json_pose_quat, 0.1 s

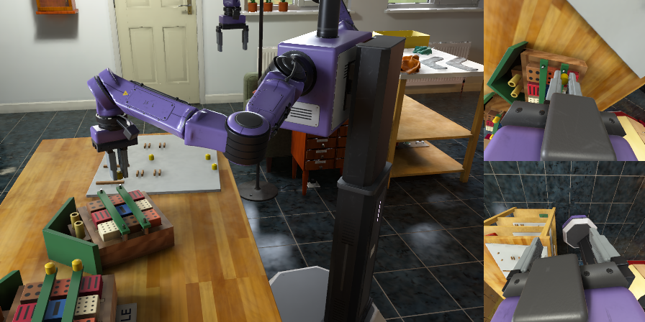R 529 -244 278, 0 0 -100, -62 -79 0, 94. L 337 582 123, 0 0 -100, -45 -89 0, 15. Base. Camera -406 1239 596, 47 -78 -42, -86 -52 0
{"right": {"position": [0.529, -0.244, 0.278], "rotation": [0.001, -0.945, 0.327, 0.001], "gripper": 0.094}, "left": {"position": [0.337, 0.582, 0.123], "rotation": [0.001, -0.973, 0.232, -0.002], "gripper": 0.015}, "base": [0.000, 0.000, 0.000]}

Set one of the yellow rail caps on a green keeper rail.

{"left": {"position": [0.338, 0.582, 0.119], "rotation": [0.001, -0.972, 0.237, -0.002], "gripper": 0.000}}
